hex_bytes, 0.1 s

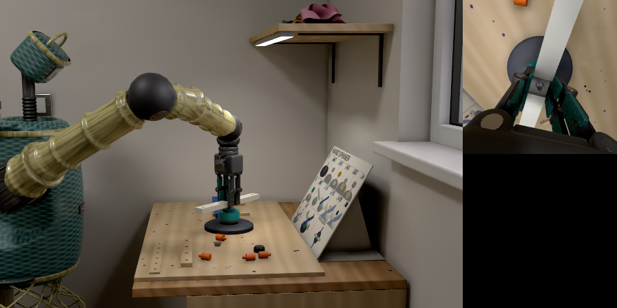R -10 411 1870, 0 100 0, -76 0 65, 30. Camera 519, 0 14 99, 100 1 0

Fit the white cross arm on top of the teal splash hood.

7FB804822800800800C98
